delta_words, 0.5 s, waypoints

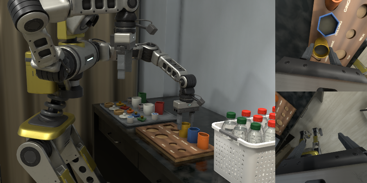R -35 184 1010, 0 100 0, -15 0 -99, 110. L 227 507 1422, 0 100 0, -90 0 -43, 49. Base. Camera 576, 1 24 97, 100 -2 0

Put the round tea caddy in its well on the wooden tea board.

R right 0 L down 2 tipaway 0 open 15 B500500500
